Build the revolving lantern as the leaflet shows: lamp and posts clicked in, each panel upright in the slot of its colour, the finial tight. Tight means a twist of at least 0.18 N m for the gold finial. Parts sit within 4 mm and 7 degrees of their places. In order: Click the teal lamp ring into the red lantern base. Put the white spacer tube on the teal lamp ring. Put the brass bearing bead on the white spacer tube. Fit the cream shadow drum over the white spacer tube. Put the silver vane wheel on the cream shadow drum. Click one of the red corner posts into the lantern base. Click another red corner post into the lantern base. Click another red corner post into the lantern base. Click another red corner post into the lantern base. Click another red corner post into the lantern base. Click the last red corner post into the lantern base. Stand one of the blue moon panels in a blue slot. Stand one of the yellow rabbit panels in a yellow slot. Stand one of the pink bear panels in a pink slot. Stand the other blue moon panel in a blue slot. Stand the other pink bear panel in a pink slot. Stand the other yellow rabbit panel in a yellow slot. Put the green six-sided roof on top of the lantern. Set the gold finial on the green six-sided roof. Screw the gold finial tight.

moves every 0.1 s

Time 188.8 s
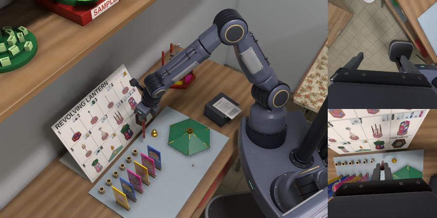C549 R483767469477596516559500581011e556661476 L549723303500600500485500599110e617652340

R533500545500514500500
R534499546500514500500
R533499544500513499500
R534500545500513499500
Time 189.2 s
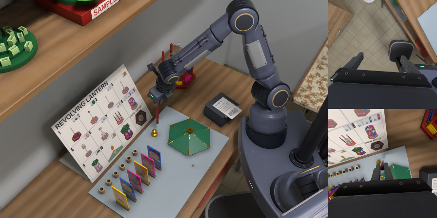C549 R498767489481596520574500567011e565657484 L549723303500600500485500599110e617652340

R534500545500514500500
R534499545500514500500
R533499545501514500500
R535499546501514500500
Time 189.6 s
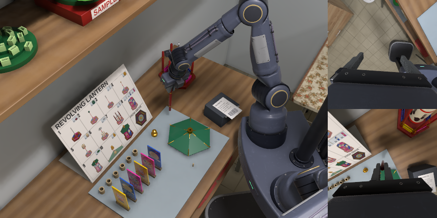C549 R512767509486596524587500550011e575654491 L549723303500600500485500599110e617652340

R534499545500514500500
R534499545500514499500
R534500545500514499500
R534499544500514500500
